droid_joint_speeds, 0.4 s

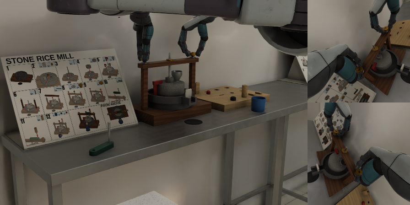R joints 134 51 -108 110 82 -48 26, 738 -128 241, 0 0 -100, 79 61 0, 19, tips 21 39 153, 34 77 155, 8 78 154. L joints 122 52 -92 112 73 -59 34, 735 123 244, 1 1 -100, -85 52 -1, 19, tips 22 -39 153, 34 -79 155, 9 -76 154. Torso joints 434. Base. Camera -373 957 419, 76 -60 -25, -62 -78 0

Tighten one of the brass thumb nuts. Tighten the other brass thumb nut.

[0.02, -0.17, 0.01, 0.18, -0.71, -0.75, 1.75, 0.97, 0.000, 0.000, 0.000, 0.000, 0.000, 0.000, 0.000, 0.000, 0.000, -0.17, -0.05, 0.21, -0.39, 1.09, 0.00, -2.00, 0.97, 0.000, 0.000, 0.000, 0.000, 0.000, 0.000, 0.000, 0.000, 0.000, 0.000, 0.000, 0.000, 0.000]
